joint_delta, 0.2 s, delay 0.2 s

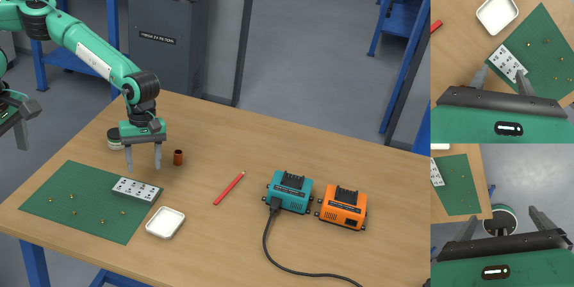R joints 105 28 -93 77 -78 97 -131, 682 -160 1159, 0 0 -100, 0 -100 0, 110. L joints 91 15 -107 42 -71 69 -35, 827 156 954, 11 -17 -98, -86 -51 0, 60. Torso joints 667. Camera 1171 -707 1703, -15 80 -58, 96 25 9

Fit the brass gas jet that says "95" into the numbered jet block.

R500500500499500500500500 L529504506509506529507500
